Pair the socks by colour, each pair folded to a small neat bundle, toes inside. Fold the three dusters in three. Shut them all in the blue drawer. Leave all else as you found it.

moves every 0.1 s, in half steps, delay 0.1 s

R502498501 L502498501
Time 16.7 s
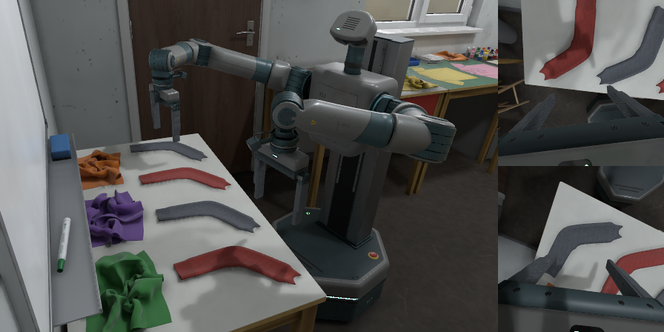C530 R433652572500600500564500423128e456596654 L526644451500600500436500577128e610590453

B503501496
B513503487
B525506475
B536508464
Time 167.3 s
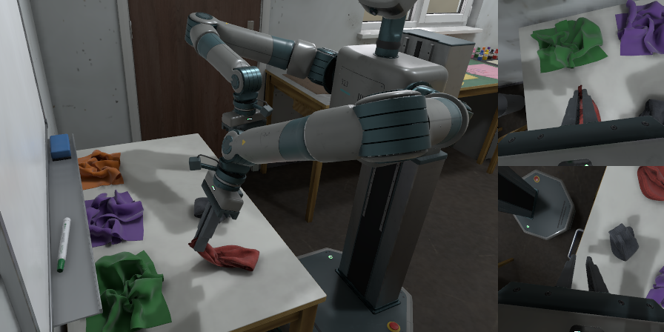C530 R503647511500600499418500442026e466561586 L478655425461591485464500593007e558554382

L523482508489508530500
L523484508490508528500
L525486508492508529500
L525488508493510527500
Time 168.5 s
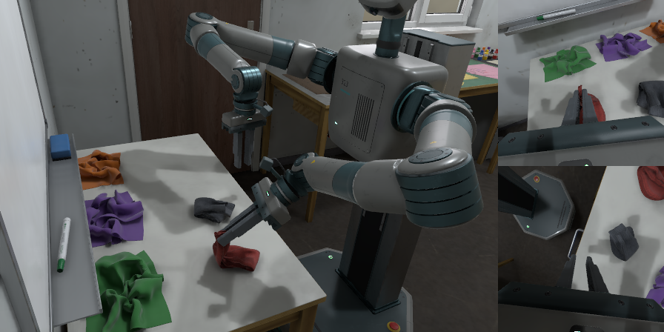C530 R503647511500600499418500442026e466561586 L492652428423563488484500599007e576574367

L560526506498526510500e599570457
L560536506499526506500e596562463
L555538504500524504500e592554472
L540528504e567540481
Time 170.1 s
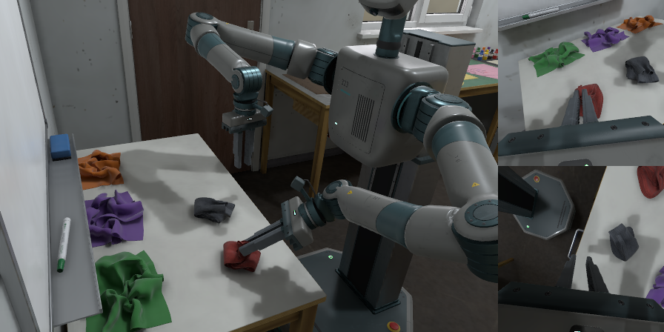C530 R503647511500600500418500442026e467561586 L504659429419559501501500600007e595587360

hold
L509498504
L514500504
L517502505
L516502504500502500510
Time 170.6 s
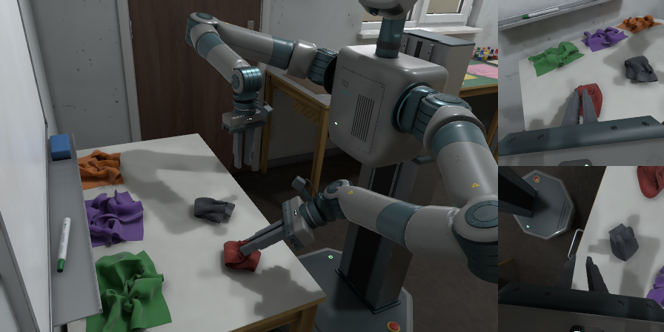C530 R503647511500600500418500442026e467561586 L505659429419559501501500600007e596587360

L511502505
hold
hold
L502498501500500500518
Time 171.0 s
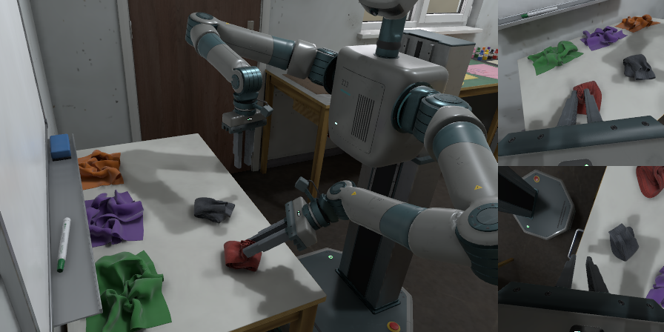C530 R503647511500600500418500442026e467561586 L506660430419559502502500600017e597588359

hold
L502498501500500500517
hold
L501498503499500502518
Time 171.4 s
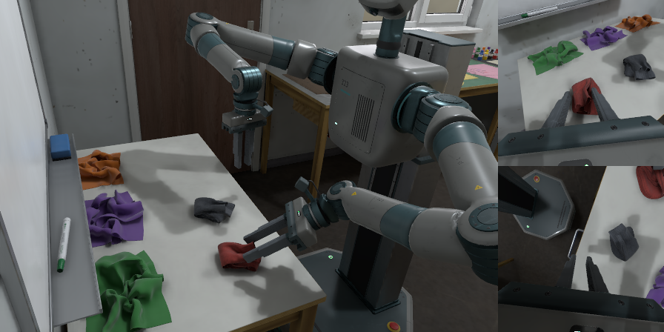C530 R503647511500600500418500442026e467561586 L506660430419559502502500600052e598588359

hold
L501498503500500500505
hold
hold
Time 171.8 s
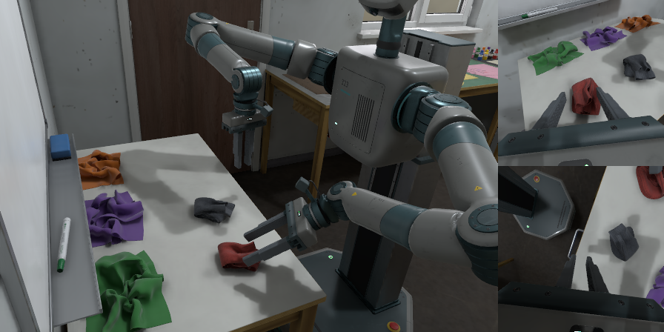C530 R503647511500600500418500442026e467561586 L506660430419559502502500600075e598588359

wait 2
R501500503 L502496501
Re500494496 L502490501e495490502
L502484501e494484504
R502500501e497490492 L501478503e493478501
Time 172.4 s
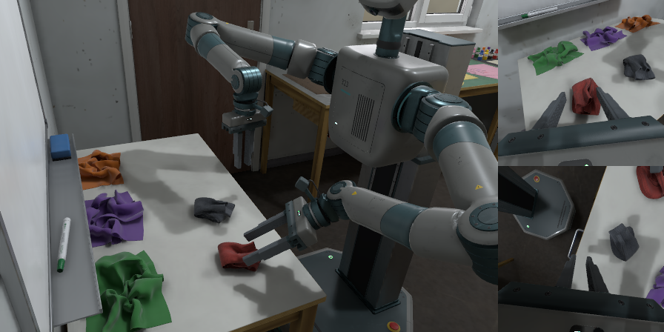C530 R503647511500600500418500442026e466560585 L506659430419559502502500600075e597587359

Re495492491 L501472503e495474502
Re493490491 L501464503e496468500
Re493490491 L502460501e496462500
R501500503500500500500e492490492 L502456501e497456501
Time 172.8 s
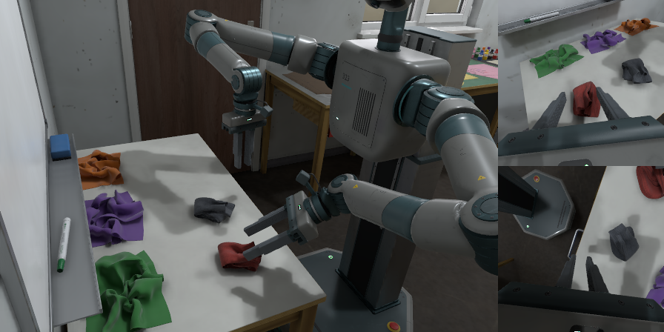C530 R503647511500600500418500442026e466559584 L506654430419559502502500600075e597582359

Re493488491 L502450501e496452500
Re493486491 L502446501e496448500
Re495486491 L501442503e496446500
Re495488491 L501440503e497446501
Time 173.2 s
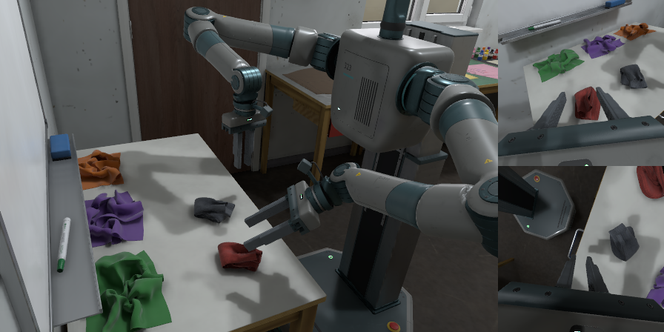C530 R503647511500600500418500442026e465556583 L506646430419559502502500600075e597574359

Re495488491 L501438503e497444501
Re495486491 L502438501e497442501
Re495484491 L502438501e497440501
Re497484492 L502440501e497442503
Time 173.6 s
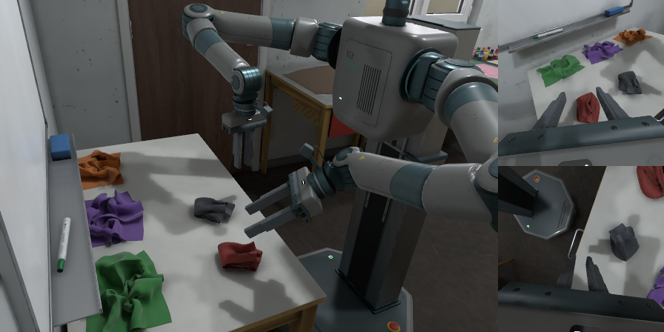C530 R503647511500600500418500442026e464554582 L506636430419559502502500600075e597564359

Re499486493 L501442503e497442501
Re499486493 L501446503e495444502
R502498501e501486494 L501448503e495448502
Re501486494 L502452501e497454503
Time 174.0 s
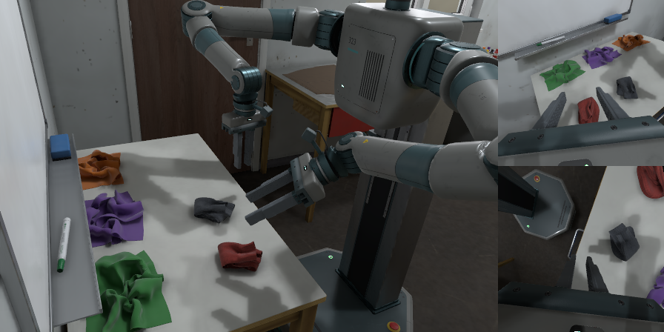C530 R503647511500600500418500442026e464551581 L506628430419559502502500600075e597555359

Re502490496 L502458501e497460501
R502496501e502490496 L502462501e497464501
Re501492498 L501468503e497474503
L501476503e497480503
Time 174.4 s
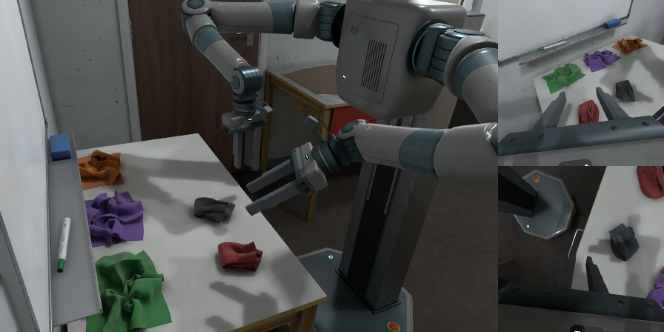C530 R503647511500600500418500442026e464550580 L506622430419559502502500600075e597549359

L501482503e497484501
hold
hold
hold
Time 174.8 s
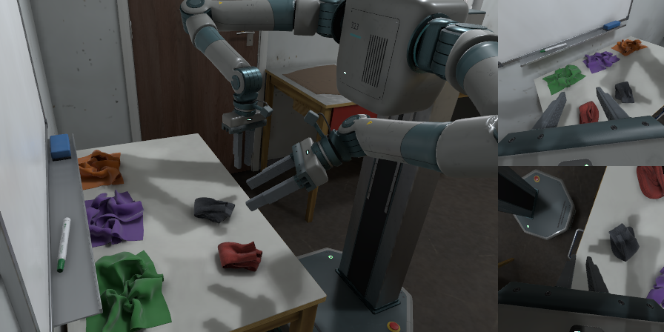C530 R503647511500600500418500442026e464549580 L506620430419559502502500600075e597548359

R501498503 L501498503498500499505
R508506506499504502500 L501504503499500493500
R516516509498506504500 L501508503499500487505
R526528515496510505500 L498514504499500478500e472476505
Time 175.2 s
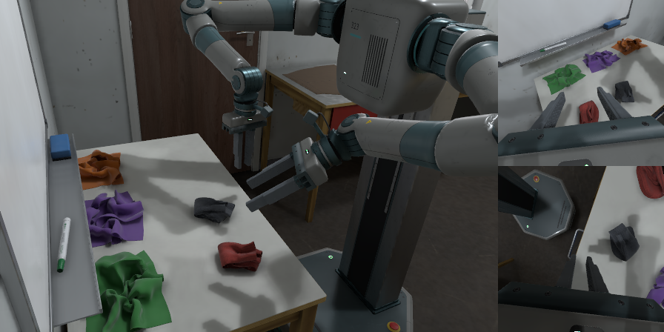C530 R504648511499600500418499443026e464550580 L506621430421561502502500600085e596546360

R532538518494514508500 L498520506499502471505e466476507
R536546522493516510500 L499526506498502464500
R540552524493518510500 L499528508499504461505
R541554522493518510500 L499530508498504458500
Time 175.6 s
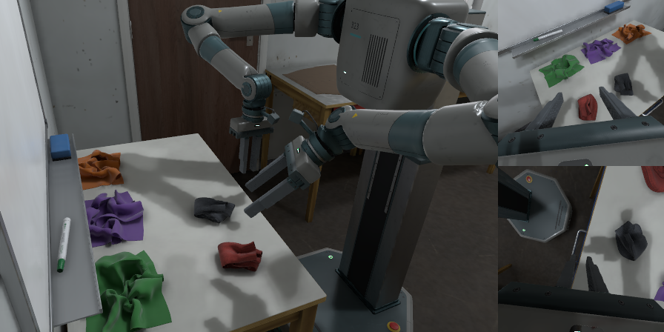C530 R509655514494600497414494450026e465559580 L506625430433574502503500600095e590542361

R537556520493516510500 L499532508496502457505
R531554515493512510500e514566493 L499532506496502457500e426452531
R523554512496510509500 L499532506498500460503e432470532
R514552508497506507500 L499532506498500460500e434480533
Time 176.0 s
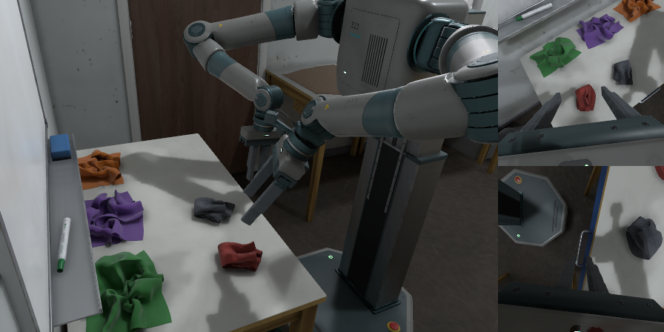C530 R514664517489599495410488457026e467570579 L505630431452587502504501600103e579534366

R507550503 L499534506499500462504e432480536
R499552502498500504500 L499538508499500462500
R496554500498500504500 L499542508499500461504
R496554498 L499544508498500460500
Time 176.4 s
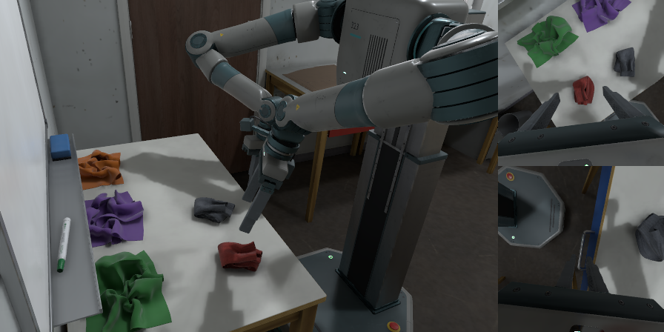C530 R515673517486599494410485458026e469577579 L505637432471596501504500600111e568531371

R496552498 L499542508497500462503e429510544
R494548498498500504500 L499540508497500466500
R494542498 L501536509498500469504
R496536498 L499528506499500476500
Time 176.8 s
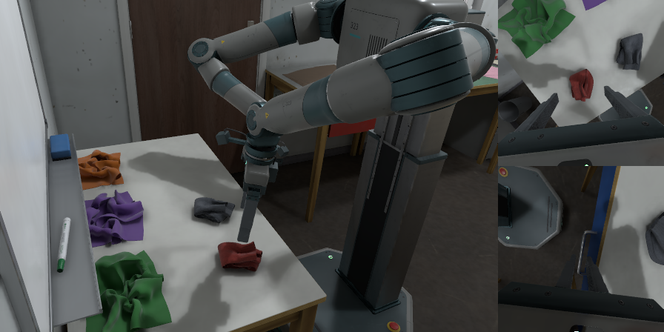C530 R513681517485599494410484459026e471582579 L504643433491600500505501600118e558532378

R498526499 L500522504500500480500
R500516500
hold
R500502500 L502500501499500497500
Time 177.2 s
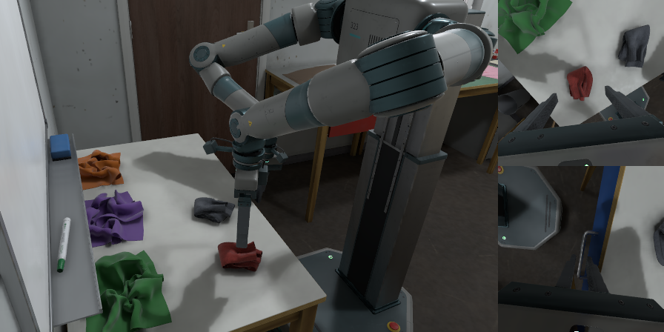C530 R513684517484599493411483459026e472585579 L504646434499600500505500600118e554534380

hold
hold
hold
hold
R500498500 L500498500 B499500500
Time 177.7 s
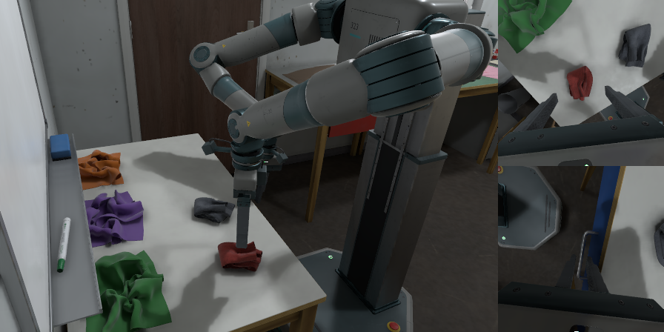C530 R513685517484599493411483459026e472585579 L504646434500600500505500600118e554534381

R496498498 L496498498 B498500500
R493498497e496490500 L493498497 B496500500
R489498495e494486498 L489498495 B494500500
R485498494e493484495 L485498494 B492500500
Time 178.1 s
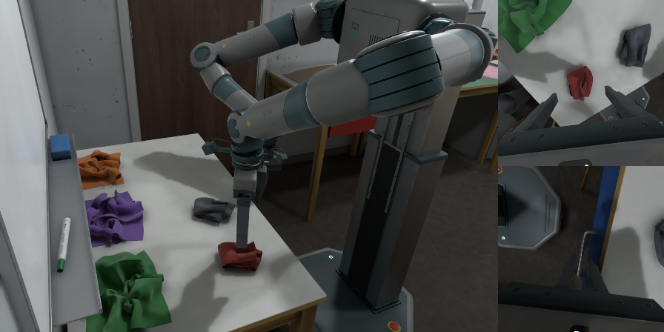C530 R513685517484599493411483459026e473584579 L504647434500600500505500600118e555534382

R482498492 L482498492 B490500500
R478498491 L478498491 B489500500
R474498489 L474498489 B488500500
R469498485 L471498487 B487500501
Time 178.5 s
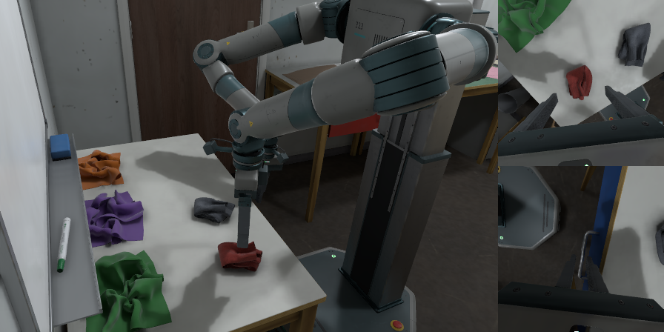C530 R514685517484599493411483459026e476582581 L505646434500600500505500600118e558535384

R466498483 L469500487 B485500501
R465498485 L467498486 B485500500
R463498484 L463498484 B484500500
R463498484 L461498484 B484500500
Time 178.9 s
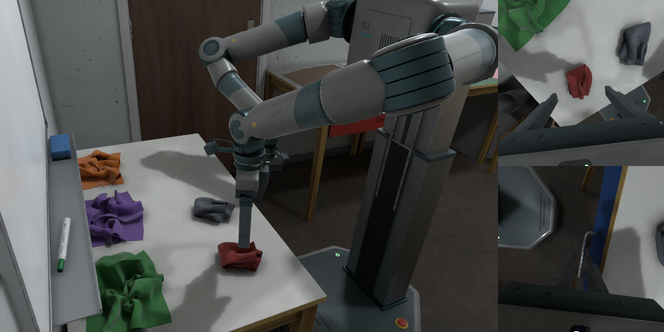C530 R514685517484599493411483459026e481579583 L506647434500600500505500600118e563536388

R461498484e493480495 L461498484e484506517 B483500500
R461498484e492480492 L461498484 B483500500
R461498484e492480492 L461498484 B483500500
R461498484e494484493 L461498484 B484500500
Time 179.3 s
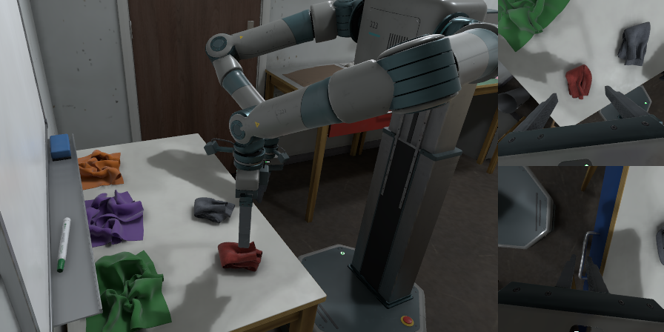C530 R514685517484599493411483459026e487577585 L506647434500600500504500600118e567537393

R464498482e494484493 L461498484 B485500500
R464498482 L463498484 B485500500
R466498483 L466498483 B486500500
R469498487 L469498487 B487500500
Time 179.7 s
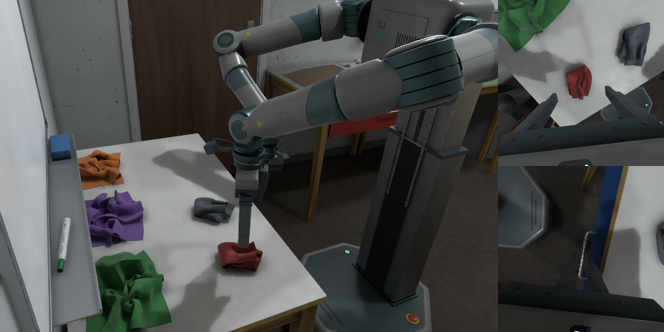C530 R514685517485599493411483459026e492574587 L505647434500600500504500600118e570538397

R471498487 L472496488 B488500500
R474498489 L474498489 B489500500
R479498489 L478498491 B491500500
R482498492 L482498492 B493500500
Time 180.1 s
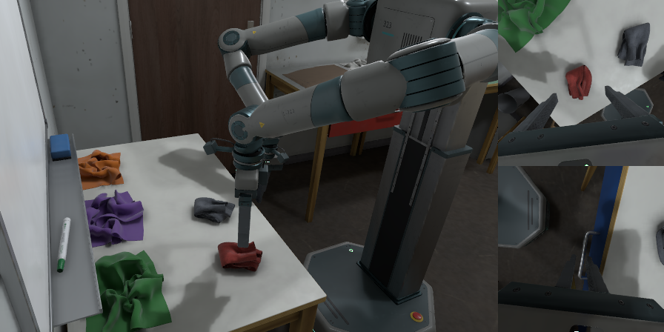C530 R514685517484599493411483459026e496573588 L505646434500600500504500600118e573540401

R485498494 L487498495 B495500500
R489498495 L491498496 B496500500
L494498498
hold
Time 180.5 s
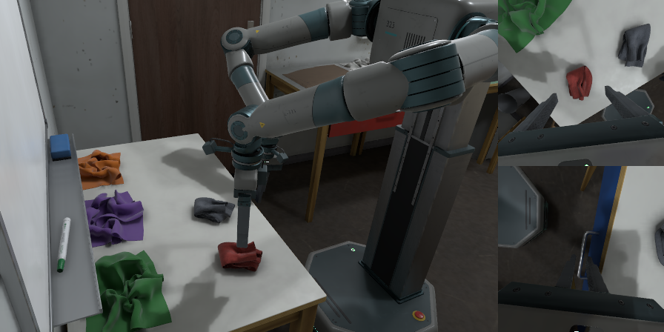C530 R513685517485599493411483459026e497573588 L504647434500600500504500600118e574540402

hold
hold
hold
hold
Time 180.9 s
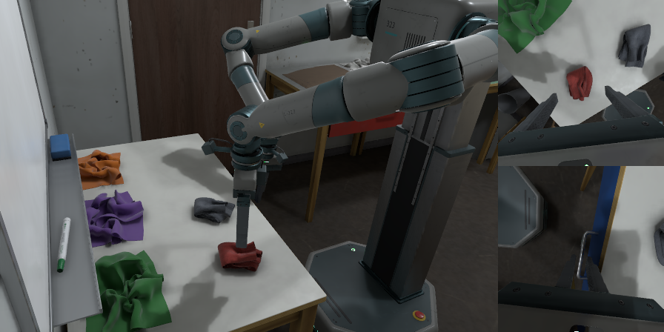C530 R513685517484599493411483459026e497573588 L504647434500600500504500600118e574541402

R500506500
R498518499
R496530498
R497538497
R494542498
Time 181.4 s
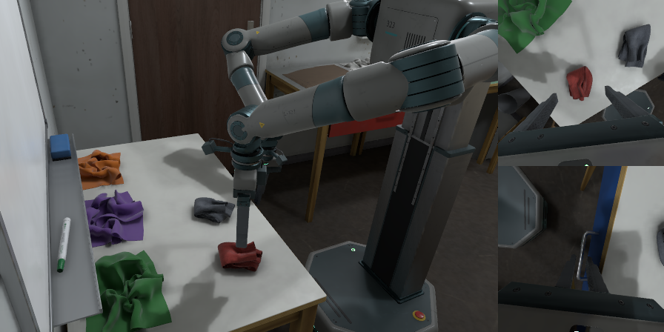C530 R512688516484599493411483459026e498575587 L504646434500600500504500600118e574540402

R497542497
R494536498
R499528497
R498516499
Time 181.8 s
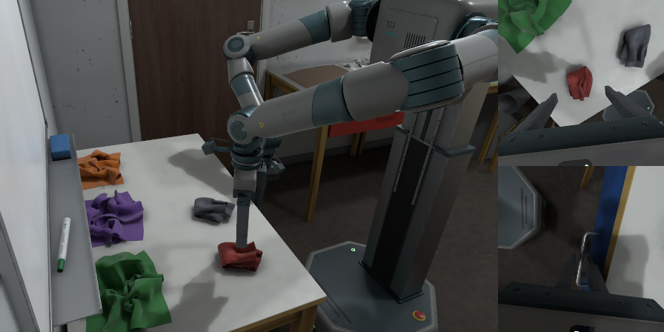C530 R512694516485599493411483459026e499580586 L504647434500600500504500600118e574540402

hold
hold
R502500501497500501494
hold
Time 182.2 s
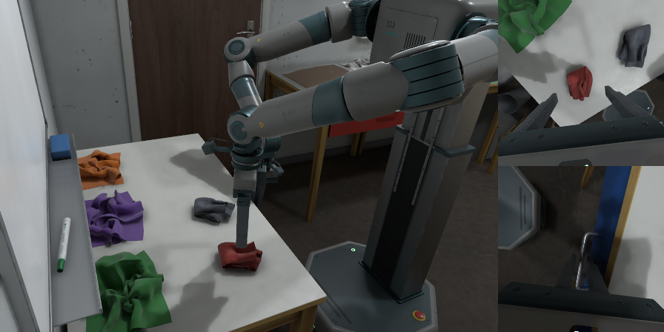C530 R511696516484599493411483459026e499580586 L504646434500600500504500600118e574540402

R502498501
R502498501500500500500
hold
R502498501500500500493
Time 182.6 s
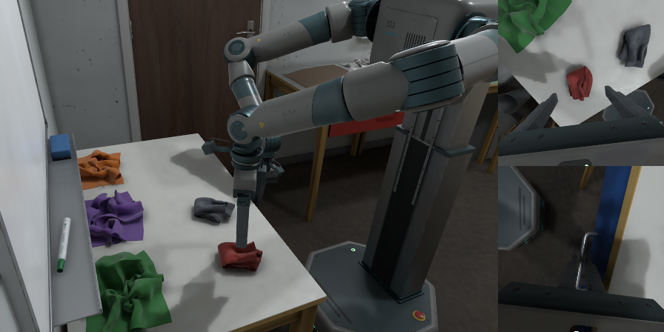C530 R511696516484598492411482459020e499581587 L504646434500600500504500600118e574540402

hold
hold
hold
R504498502500500500495
hold
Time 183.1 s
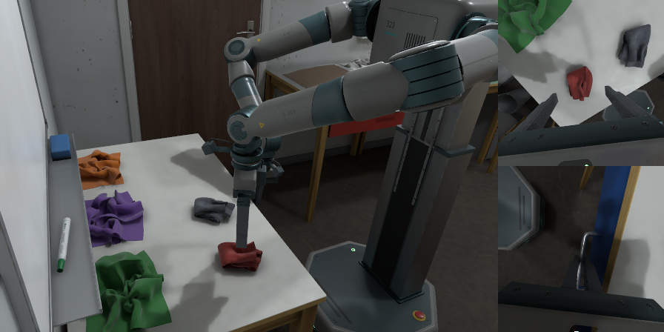C530 R511696516484598492411482459012e499580587 L504647434500600500504500600118e574540402

hold
hold
R502498501500500500494
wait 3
R506498502
R507498503
R511498505
R515498506
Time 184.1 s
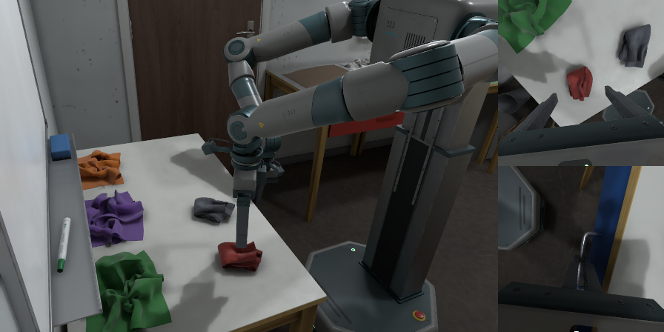C530 R511696516484598492411482458012e499581587 L504647434500600500504500600118e574540402

R518498508
R520498509
R522498509e500500496
R524498510
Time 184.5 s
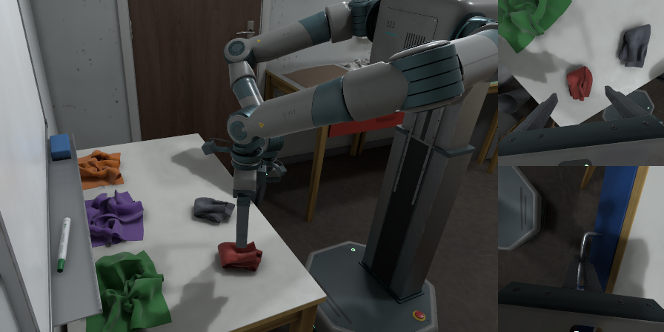C530 R514696517484598492411482458012e500581587 L504647434500600500504500600118e574540402

R526498511
R529498513
R535498515
R540498517
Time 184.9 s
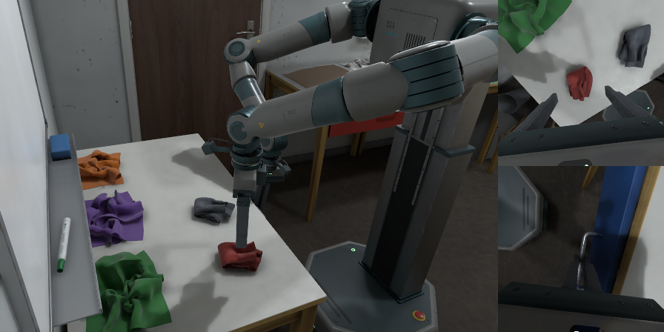C530 R517696518484598492411482458012e500582588 L504647434500600500504500600118e574541402

R545498521
R549498523
R553498525
R556498526
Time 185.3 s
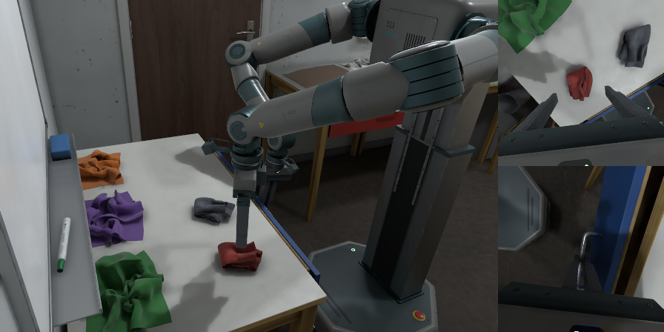C530 R524696521483598492411482458012e501584590 L504647434500600500504500600118e574540402

R560498528e507514505
R562498529
R564498529
R565498530
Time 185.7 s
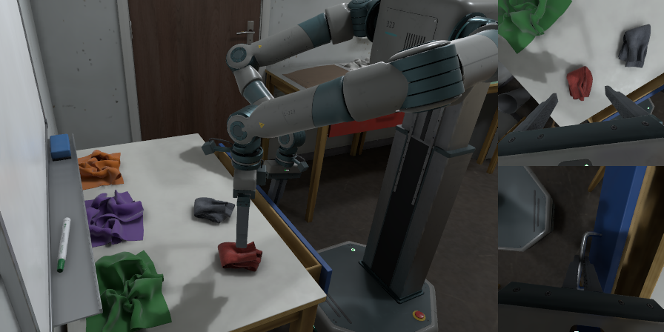C530 R533696526483598492411482458012e502587591 L504647434500600500504500600118e574540402

R564498529
R562500529
R560500528
R558500527e511520500
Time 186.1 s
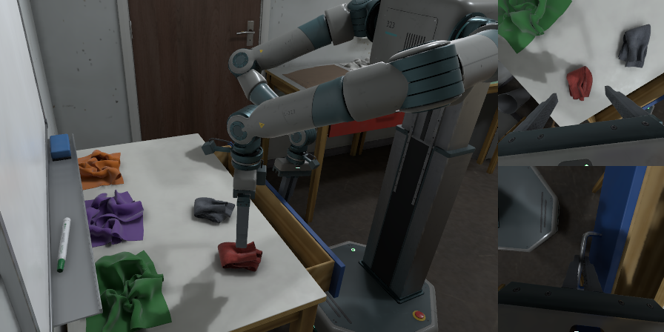C530 R542696530483598492411481458012e505592593 L504646434500600500504500600118e574540402

R556500526e511520500
R551500524
R545500521
R540500519
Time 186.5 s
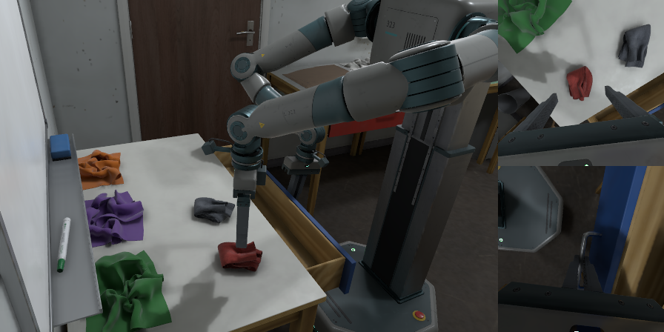C530 R550696533483598492411481458012e506595593 L504647434500600500504500600118e574541402

R534500517
R527500514
hold
R513500505
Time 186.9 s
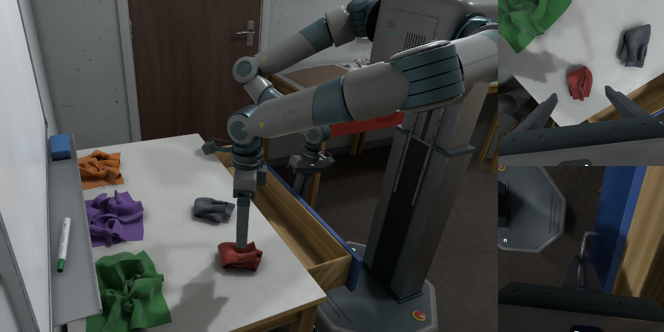C530 R554696535483598492411482458012e508598594 L504647434500600500504500600118e574541402

hold
hold
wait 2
R507500503
R511500505
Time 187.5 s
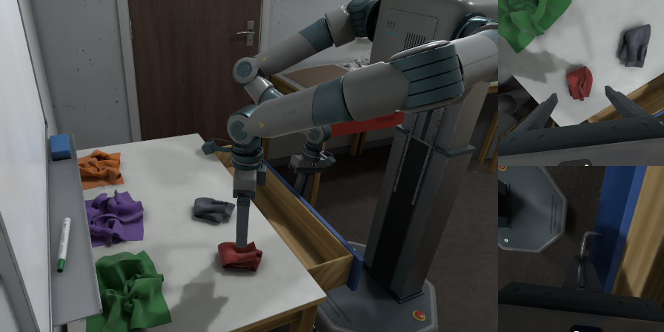C530 R554696535484598492411482458012e508598594 L504647434500600500504500600118e574541402

R516500509
R519500510
R523500512
R527500514
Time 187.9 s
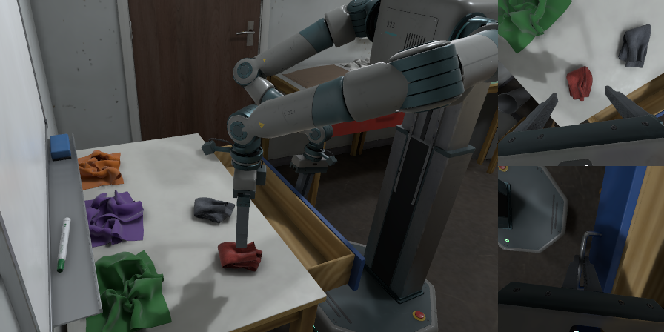C530 R556696536484598492411482458012e509599594 L504647434500600500504500600118e574541402

R529500514
R530500515e506510496
R530500515
R530500515
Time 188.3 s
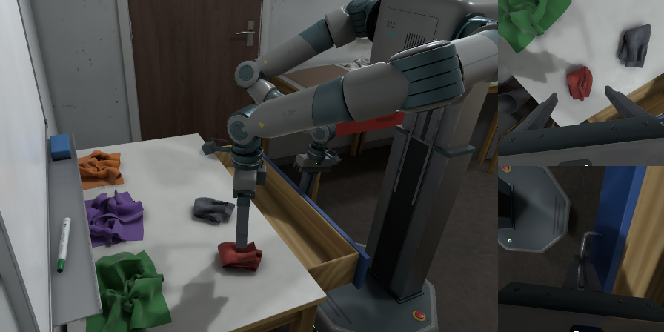C530 R560696538483598492411482458012e510602594 L504647434500600500504500600118e574541402

R529500514
R529500514
R527500514
R523500512
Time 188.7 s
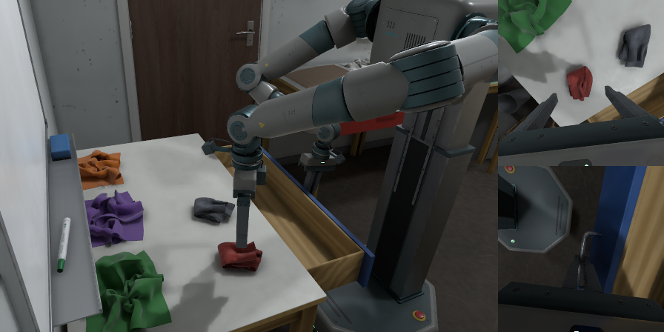C530 R564696540483598492411482458012e512604594 L504647434500600500504500600118e574541402

R519500510
R516500509
hold
hold
